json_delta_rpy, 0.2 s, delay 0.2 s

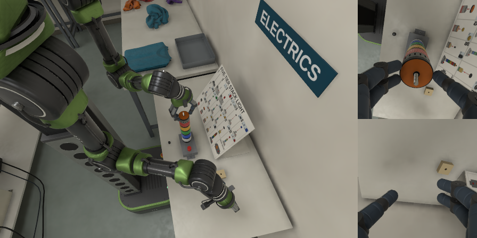R 444 -384 170, 30 17 -94, -36 93 5, 56, tips 0 -37 145, 12 37 147, -12 36 147. L 350 -38 271, 0 0 -100, 98 18 0, 45, tips 0 31 146, 12 -30 147, -12 -31 147. Base. Camera 301 -519 947, 3 56 -83, 98 -18 -9

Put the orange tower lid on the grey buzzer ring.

{"left": {"position": {"x": -0.2, "y": 0.0, "z": 3.4}, "grip": 0.42, "thumb": {"thumb_x": 0.0, "thumb_y": 2.9, "thumb_z": 0.0}, "index": {"index_x": 0.0, "index_y": -3.2, "index_z": 0.1}, "middle": {"middle_x": 0.0, "middle_y": -3.2, "middle_z": 0.0}}}
